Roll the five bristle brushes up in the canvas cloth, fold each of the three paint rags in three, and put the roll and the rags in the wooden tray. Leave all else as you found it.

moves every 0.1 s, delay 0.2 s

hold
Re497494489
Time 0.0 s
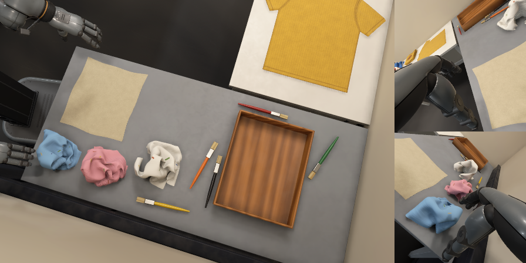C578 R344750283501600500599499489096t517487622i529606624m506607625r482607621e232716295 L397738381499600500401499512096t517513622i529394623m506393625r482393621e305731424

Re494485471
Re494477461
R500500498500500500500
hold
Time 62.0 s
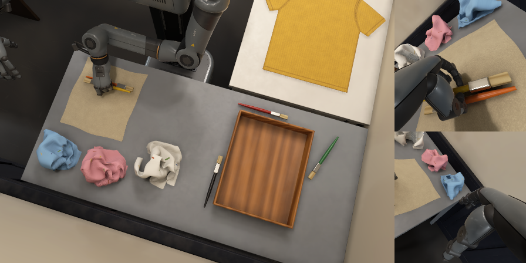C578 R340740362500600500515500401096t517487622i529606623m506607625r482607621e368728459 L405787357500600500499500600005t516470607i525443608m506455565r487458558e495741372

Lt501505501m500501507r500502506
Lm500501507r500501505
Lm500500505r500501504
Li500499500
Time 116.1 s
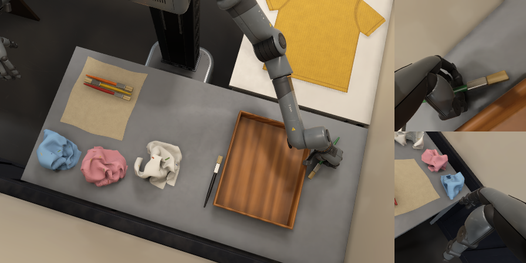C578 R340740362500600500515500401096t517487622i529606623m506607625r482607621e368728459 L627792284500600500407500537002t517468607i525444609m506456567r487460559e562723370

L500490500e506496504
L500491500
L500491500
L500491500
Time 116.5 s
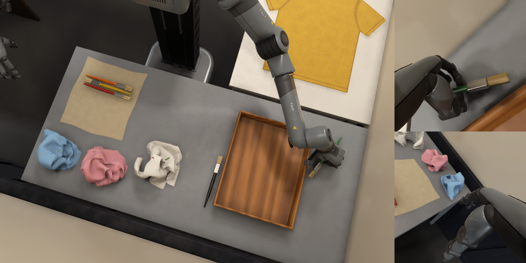C578 R340740362500600500515500401096t517487622i529606623m506607625r482607621e368728459 L627789283500600500407500537002t517468607i525444609m506456565r487459558e563723372

L500491500
L500492500
L500494500
L500497500
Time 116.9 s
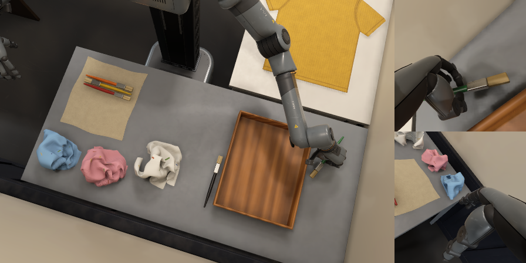C578 R340740362500600500515500401096t517487622i529606623m506607625r482607621e368728459 L627785283500600500407500537002t517468607i525444609m506456565r487459558e564722373

hold
hold
L500494500
L499487500
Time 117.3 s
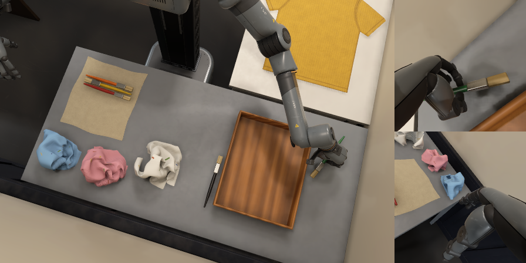C578 R340740362500600500515500401096t517487622i529606623m506607625r482607621e368728459 L627784284500600500407500537002t517468607i525444609m506456565r487459558e565722373

L499479500
L498473500
L495471499
L490474500500501500500
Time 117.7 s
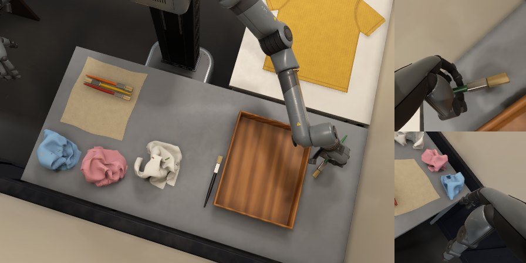C578 R340740362500600500515500401096t517487622i529606623m506607625r482607621e368728459 L626777283500600500407500537002t516468607i525444609m506456565r487459558e566721375

L479481501500503500500
L467487501500505501500
L460491501501506501500
L456493502501506500500e498507514
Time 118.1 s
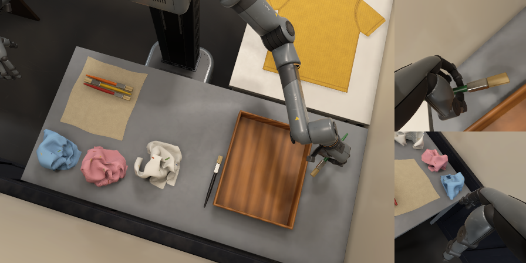C578 R340740362500600500515500401096t517487622i529606623m506607625r482607621e368728459 L621767283500600500408500539002t516468607i525444609m506456565r487459558e568721379

L454495503500506500500e498507515
L453498506500507501500
L453499508500508501500
L451500509501509500500
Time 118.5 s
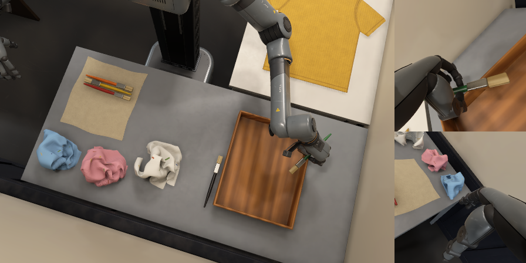C578 R340740362500600500515500401096t517487622i529606623m506607625r482607621e368728459 L600764284500600500412500548002t516468607i525444609m506456565r487459558e567724385

L450501510501509500500
L450501510500508501500e496506512
L450500510500508501500e496505510
L451500510501509500500e495505508
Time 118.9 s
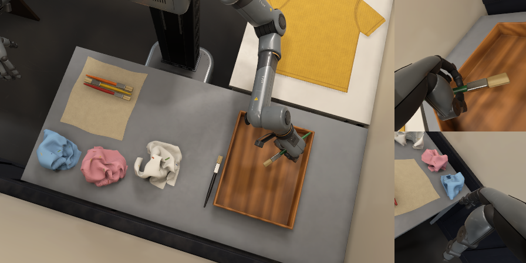C578 R340740362500600500515500401096t517487622i529606623m506607625r482607621e368728459 L579764288500600500419500559002t516468607i525444609m506456565r487459558e564728392

L451501510500509501500e494505506
L451501510500509501500
L451500510501508500500
L451500510501508500500
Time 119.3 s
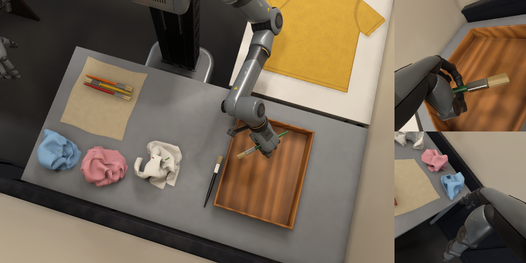C578 R340740362500600500515500401096t517487622i529606623m506607625r482607621e368728459 L560764292500600500426500568002t516468607i525444609m506456565r487459558e562731396

L452500511500509501500
L452501513500509501500e495503501
L453502517500509501500
L454502519500509500500
